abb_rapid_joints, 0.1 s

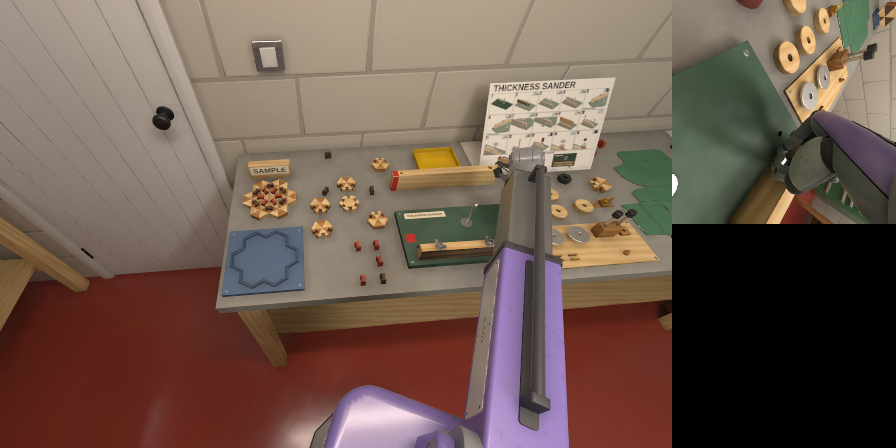R joints 5 86 216 -25 -100 51, 676 -111 47, -56 17 -81, 29 -88 -38, 0, tips 16 37 121, 18 63 123, 7 32 69, -8 29 64, -17 31 56. Torso joints 649. Base. Camera 27 196 781, 57 20 -80, 33 -94 0
MoveAbsJ [4.5,86.0,215.8,-24.7,-100.1,51.1], vmax, fine, tool0;
g_MoveTo 0.0;
Set_thumb [16.2,37.3,121.0];
Set_index [18.1,63.0,122.6];
Set_middle [6.8,32.3,69.3];
Set_ring [-7.8,28.7,63.7];
Set_little [-17.1,31.3,56.2];
Set_torso [648.7];
Set_base [0.0,0.0,0.0];

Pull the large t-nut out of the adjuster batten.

MoveAbsJ [4.5,85.9,218.1,-24.7,-100.1,51.2], vmax, fine, tool0;
Set_thumb [18.2,60.5,109.8];
Set_index [19.5,37.7,114.4];
Set_middle [6.7,33.0,69.5];
Set_ring [-8.2,29.1,63.2];
Set_little [-16.6,31.2,57.5];
Set_base [0.0,0.1,0.0];
